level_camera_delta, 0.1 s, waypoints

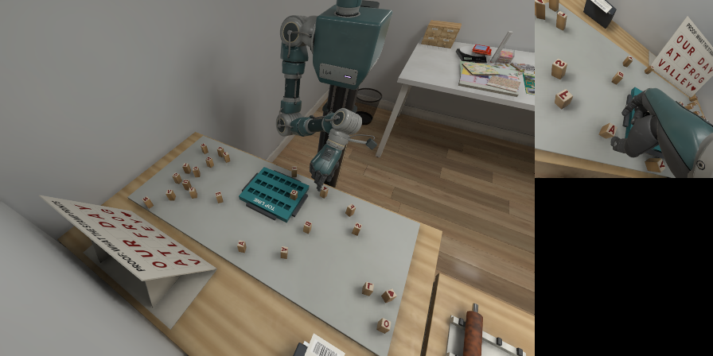R 174 665 571, 0 100 -1, -67 -1 -75, 27, tips 15 17 124, 15 76 125, 7 44 74, -10 40 66, -21 40 59. Base. Camera 1572, -3 74 67, 100 4 0

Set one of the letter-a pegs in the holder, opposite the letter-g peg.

R504504501501501500499t500500500i500500500m500500500l500499501 B500500500
